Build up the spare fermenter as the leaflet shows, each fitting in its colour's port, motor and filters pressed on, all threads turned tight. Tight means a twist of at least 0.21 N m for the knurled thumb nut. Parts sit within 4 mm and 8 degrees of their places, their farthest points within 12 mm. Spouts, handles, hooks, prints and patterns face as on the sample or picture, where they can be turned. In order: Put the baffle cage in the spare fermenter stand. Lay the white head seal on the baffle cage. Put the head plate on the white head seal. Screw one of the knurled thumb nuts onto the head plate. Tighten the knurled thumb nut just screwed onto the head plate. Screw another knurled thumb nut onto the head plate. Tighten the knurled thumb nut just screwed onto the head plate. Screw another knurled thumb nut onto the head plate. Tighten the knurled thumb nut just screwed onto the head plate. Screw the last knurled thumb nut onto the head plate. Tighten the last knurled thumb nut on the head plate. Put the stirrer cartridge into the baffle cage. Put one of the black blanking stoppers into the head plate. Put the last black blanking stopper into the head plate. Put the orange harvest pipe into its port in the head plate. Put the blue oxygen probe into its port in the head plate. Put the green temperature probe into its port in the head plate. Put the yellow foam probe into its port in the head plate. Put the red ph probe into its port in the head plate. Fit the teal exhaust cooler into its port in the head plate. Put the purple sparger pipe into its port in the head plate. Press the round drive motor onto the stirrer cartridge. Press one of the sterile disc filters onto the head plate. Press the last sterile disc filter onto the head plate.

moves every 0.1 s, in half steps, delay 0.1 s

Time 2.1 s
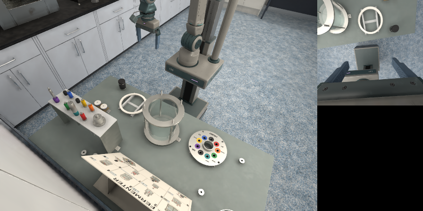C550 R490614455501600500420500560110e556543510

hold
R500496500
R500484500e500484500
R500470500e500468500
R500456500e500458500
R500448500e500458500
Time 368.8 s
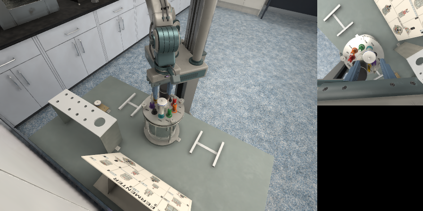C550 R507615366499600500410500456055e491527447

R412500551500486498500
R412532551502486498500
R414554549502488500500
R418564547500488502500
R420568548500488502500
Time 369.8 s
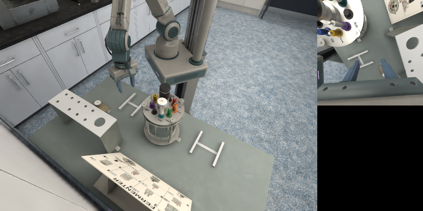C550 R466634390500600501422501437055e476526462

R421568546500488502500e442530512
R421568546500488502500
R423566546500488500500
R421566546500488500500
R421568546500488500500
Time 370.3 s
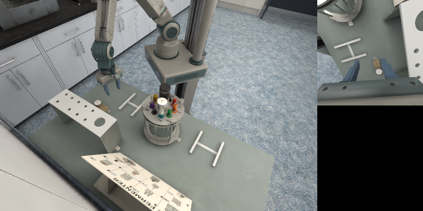C550 R446652402501600501430501429055e462534465

R423568546500488502500
R423566546500488502500
R421566546500488500500
R421568546500488500500
R423568544500488502500
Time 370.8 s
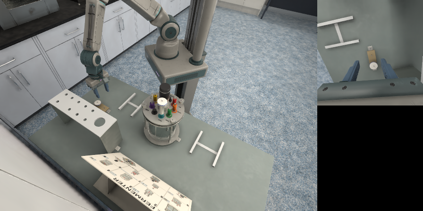C550 R425669414501600501438501421055e447546469

R427568542500488502500
R436570537500490500500
R457566526500494500500
R483554510
R498530502
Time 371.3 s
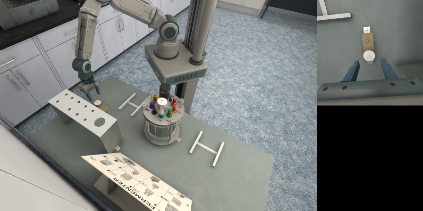C550 R408687424501600501446501416055e435562474

R500510500
hold
hold
hold
hold
R502518502500498500500
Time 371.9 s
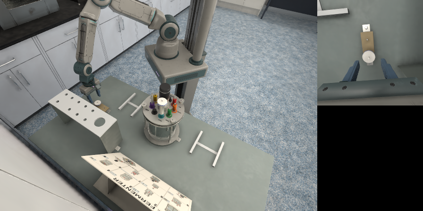C550 R408691424501600501446501416055e434565472

R504538502
R504550502
R502548500
R500544502
R500536500
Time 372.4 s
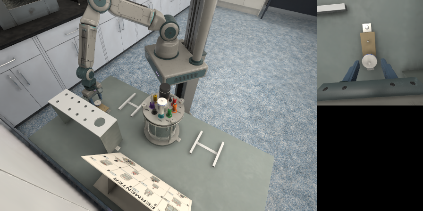C550 R408700424501600501447501415055e432570470

R500520500
hold
hold
hold
R500500502
R500500502500500500460
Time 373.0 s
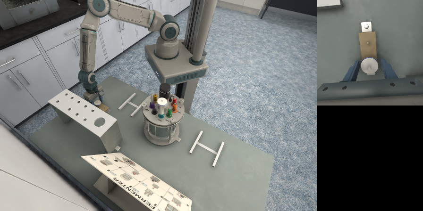C550 R408705424501600501447501415055e431574468

R500500502500500500460
R500500502500500500460
R502500500500500500490
R502494500500500500490
R500472500500500500490
R502444500
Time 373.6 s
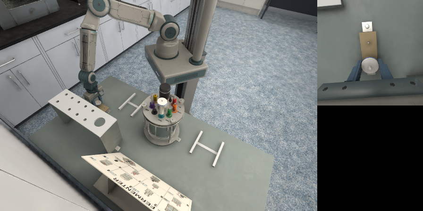C550 R409705425501600501447501415041e431573468

R513418493
R530404485
R549408475
R566418467e543434495
R577428462e545440489
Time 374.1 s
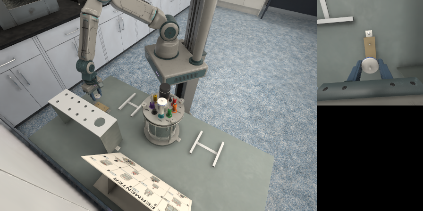C550 R414685422500600501447501415041e438558471

R579432460e548444485
R581434458e550446483
R581434458e552450485
R581434458e552452487
R581434460e551456489
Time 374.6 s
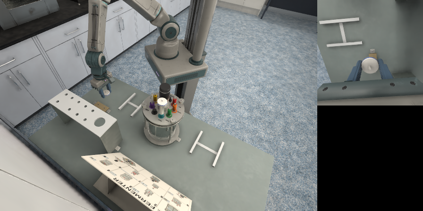C550 R434667412500600501447501415041e451543468

R581434458e551458489
R581434458e551462491
R583434459
R581434460
R581434460
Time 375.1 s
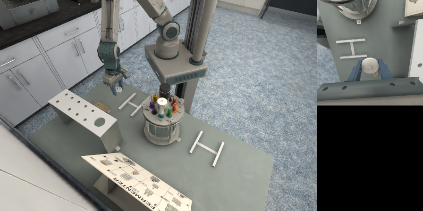C550 R456649401500600501447501415041e465532465

R581434458
R581434458
R581432458
R581432458
R579434460
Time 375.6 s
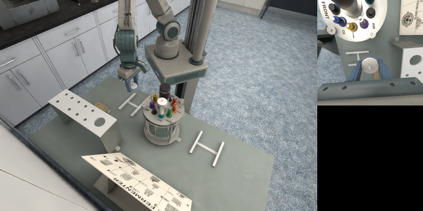C550 R477632390500600501447501415041e478525463

R579436460
R575444462
R555476472
R532508483
R511516493
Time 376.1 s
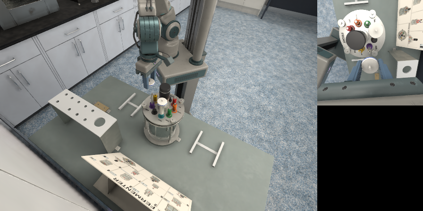C550 R496618381500600501447501415041e487522459

hold
R500502502
hold
hold
hold
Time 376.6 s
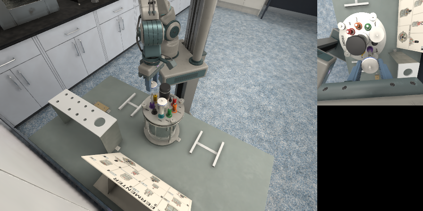C550 R497620380500600501447501415041e486523458

R500502500
R500506500
R500510500
R500510500
R500510500
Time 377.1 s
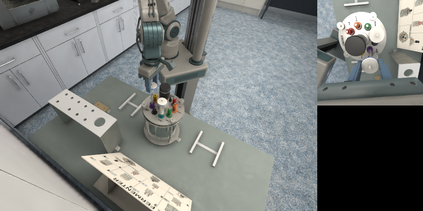C550 R497622380500600501447501415041e486524457

R500510500
R500510500
R500510500
R500510500
R500512500
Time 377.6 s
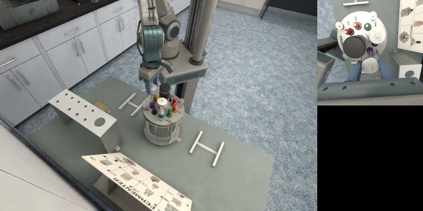C550 R497624380500600501447501415041e485524456

R500512500
R500512500
R500510500
R500510500
R500510500
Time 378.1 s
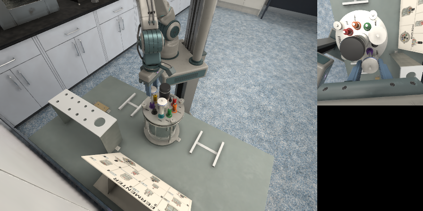C550 R497627380500600501447501415041e484525455

R500510500
R500510500
R500500500
hold
hold
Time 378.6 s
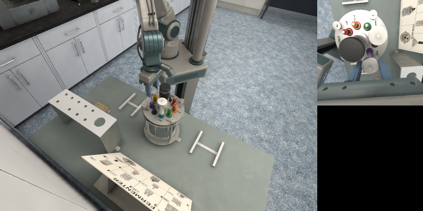C550 R497628380500600501447501415041e484526454

hold
hold
hold
R500484502
R500468502
R500458500
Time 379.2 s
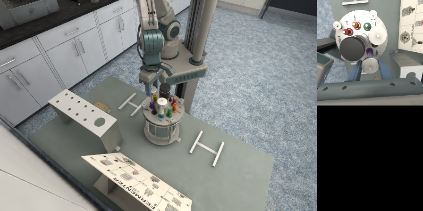C550 R497626380500600501447501415041e484525455

R500464500
R498478500
R500492500
hold
hold
hold
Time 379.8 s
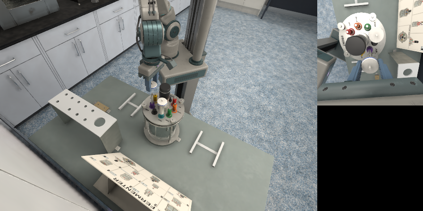C550 R497620380500600501447501415041e486523458

hold
R500504502
R500508502
R500512500
R500512500
R500510500
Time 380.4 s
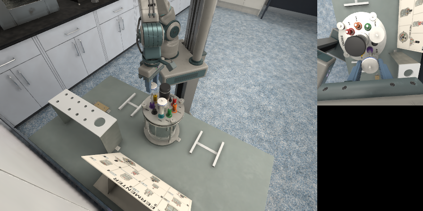C550 R497622380500600501447501415041e486524457

R498510502
R498510502
R498510500
R500510500
R500512502
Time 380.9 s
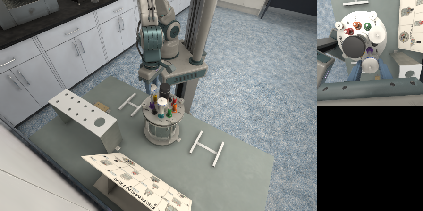C550 R497625380500600501447501415041e485524456

R500512502
R500510500
R500510500
R500512500
R500512500
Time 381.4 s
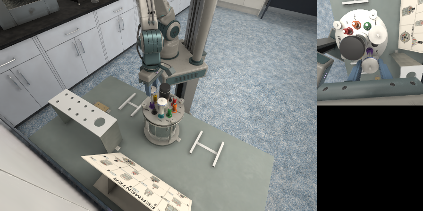C550 R497628380500600501447501415041e484525455

R500510500
R500500500
hold
hold
hold
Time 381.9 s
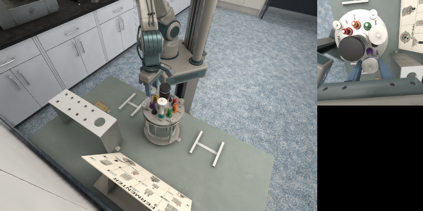C550 R497628380500600501447501415041e484525454

hold
hold
R500484500
R500468500
R500458502
R500464502502498500500
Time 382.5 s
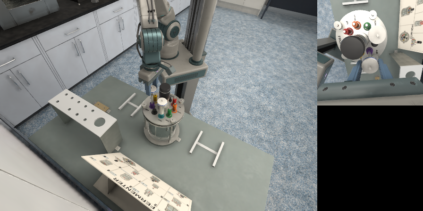C550 R497625380500600501447501415041e485525456

R500478500
R500492498500500500500
hold
R500500502
hold
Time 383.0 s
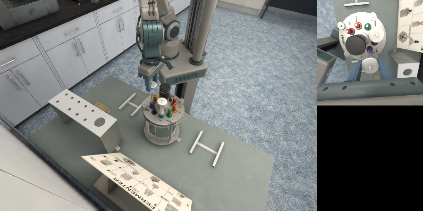C550 R497620380500600501447501415041e486523458

R500504500
R502508500
R502512500
R500512500
R500512498
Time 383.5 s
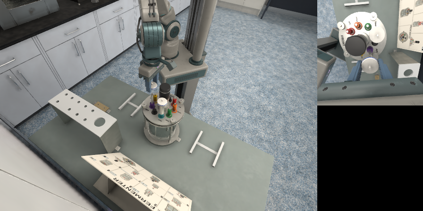C550 R497622380500600501447501415041e486524457

R500510498
R500510500
R500510500
R502512500
R502512500
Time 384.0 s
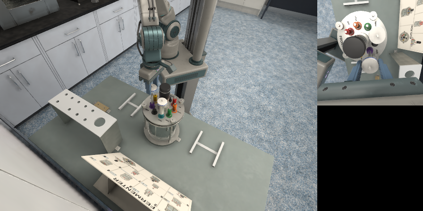C550 R497625380500600501447501415041e485525456

R502512500
R500510500
R500510500
R500510500
R500512500
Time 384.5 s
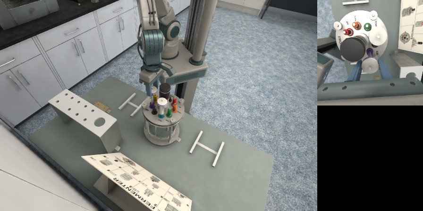C550 R497628380500600501447501415041e485525454

R500512500
R500500500
hold
hold
hold
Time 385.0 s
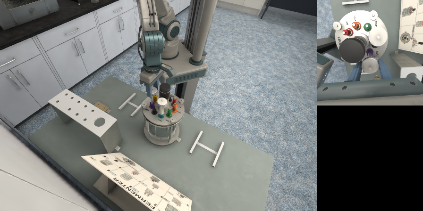C550 R498628379500600501447501415041e484526454

hold
hold
R498484500
R498466500
R500458502
R502464502
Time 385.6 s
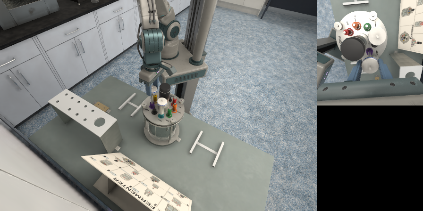C550 R497625379500600501447501415041e485525455

R500478500
hold
hold
hold
hold
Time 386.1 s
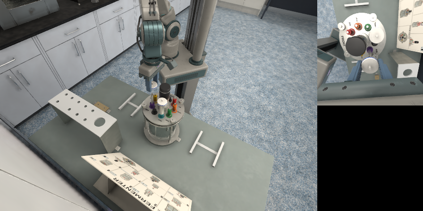C550 R497620380500600501447501415041e487523457

hold
R500504500
R500508500
R500512500
R500512500
R500512502
R500510500
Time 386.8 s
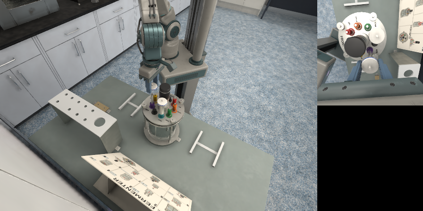C550 R497622380500600501447501415041e486524456

R500510500
R500510500
R500510502
R500510500
R500512500
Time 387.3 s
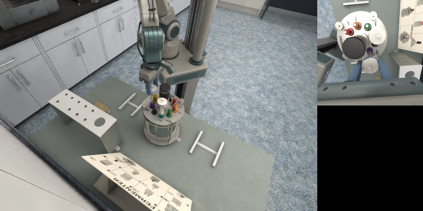C550 R497625380500600501447501415041e485525455

R500512500
R500512502
R500510502
R500510500
R500510500
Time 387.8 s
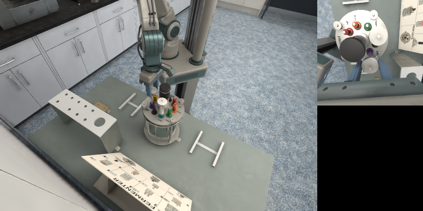C550 R497628380500600501447501415041e485525454

R500500500
hold
hold
hold
hold
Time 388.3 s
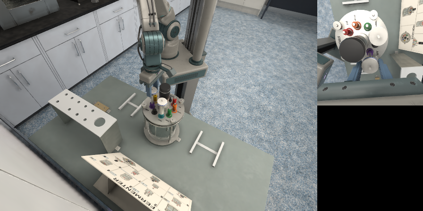C550 R497628380500600501447501415041e485526454

hold
R500484500
R500468500
R500458502
R500464502
R500478500
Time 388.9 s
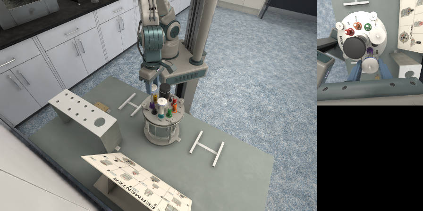C550 R497623380500600501447501415041e486524456

R500492498
hold
hold
hold
R500504502
R500510502
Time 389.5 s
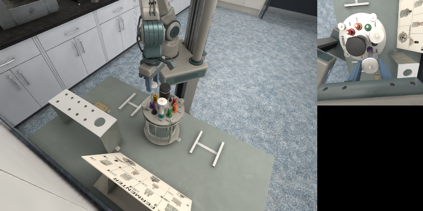C550 R497620380500600501447501415041e487523457

R500512502
R500512500
R500510500
R500510500
R500510502
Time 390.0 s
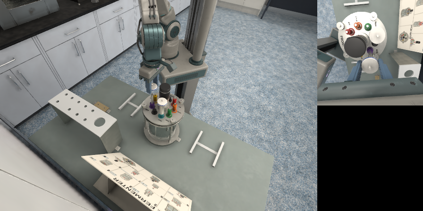C550 R497623380500600501447501415041e486524456

R500510502
R500510502
R500510500
R500512500
R500512502
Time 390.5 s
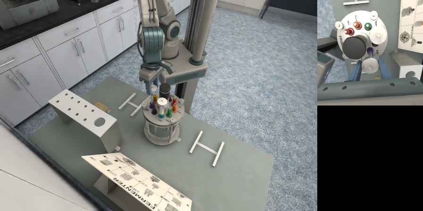C550 R497626380500600501447501415041e486525455

R500512502500502500500
R500510500
R500510500
R500510500
R500510500
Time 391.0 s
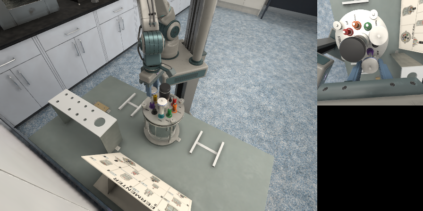C550 R497629380500600501446501416041e485525454

R500510500
R500512500
R500510500
R500506500
R500500500
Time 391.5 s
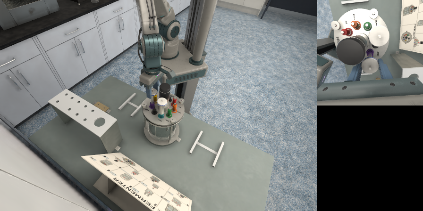C550 R497631380500600501446501416041e484526453

hold
hold
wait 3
R500506502
R500512502
R500518500
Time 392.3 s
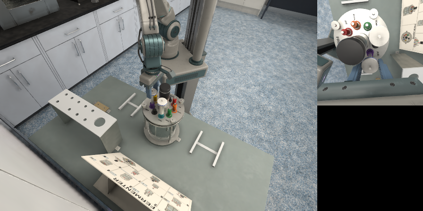C550 R497631380500600501446501416041e484526453

R500524500
R500526500500500498500
hold
R500524500
hold
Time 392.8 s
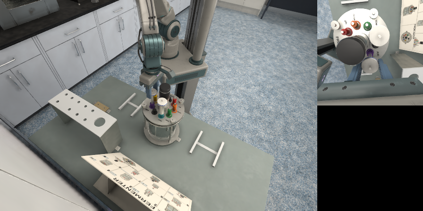C550 R497631380500600501446500416041e484526453

R500522500
R500512500
R500504500500500500510
R500502500
R500500500500500500500
hold
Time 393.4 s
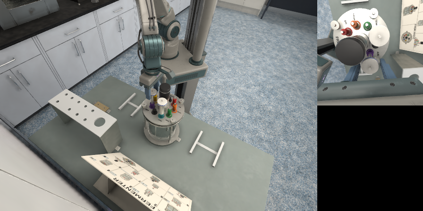C550 R497632380500600501447501416051e484526453

R500494500
R500476500
R500450502
R501424508
R502412516
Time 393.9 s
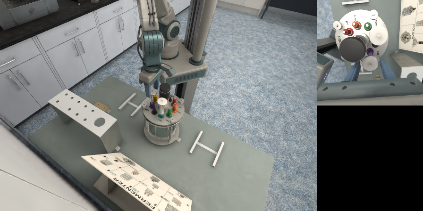C550 R497627380500600501447501415051e486525455

R506412535
R510418553
R513430570
R512444574
R511460562
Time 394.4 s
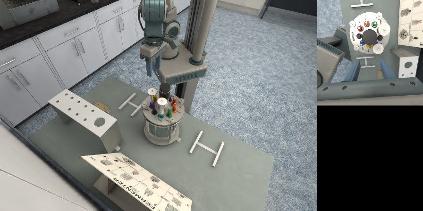C550 R499605391500600501446500416051e501515472

R509472543
R504486523
R501496508
hold
hold
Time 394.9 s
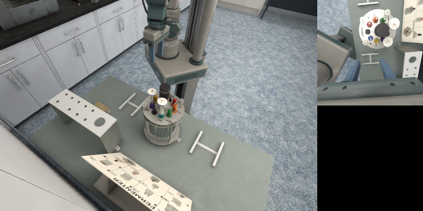C550 R501599400500600501446501416051e518513482

hold
hold
hold
hold
hold
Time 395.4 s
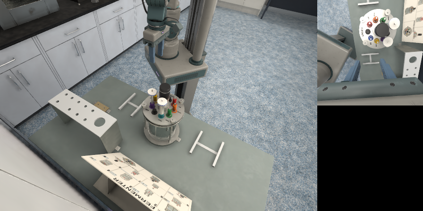C550 R501599400500600501446501416051e518513482

hold
hold
hold
hold
hold
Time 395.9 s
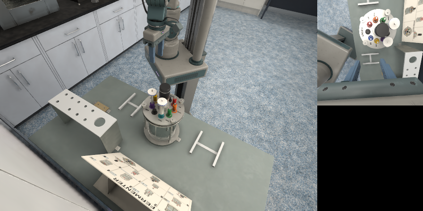C550 R501599400500600501446501416051e518513482

done
